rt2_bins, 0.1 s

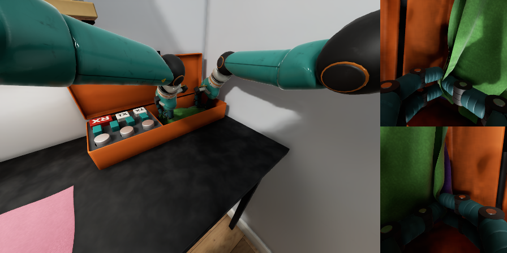R 729 -210 34, 54 22 -81, 76 29 58, 0, tips 0 -9 144, 12 2 146, -12 5 144. L 669 -39 44, 60 10 -79, -72 -36 -59, 0, tips 0 7 144, 12 -9 145, -12 -8 146. Base. Head -15 35. Camera 193 -23 296, 79 -21 -57, -26 -97 0

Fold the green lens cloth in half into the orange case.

0 128 128 128 128 128 128 227 128 125 129 128 132 129 128 131 129 128 128 128 128 128 128 227 128 132 129 128 126 129 128 125 129 128 128 128 128 128
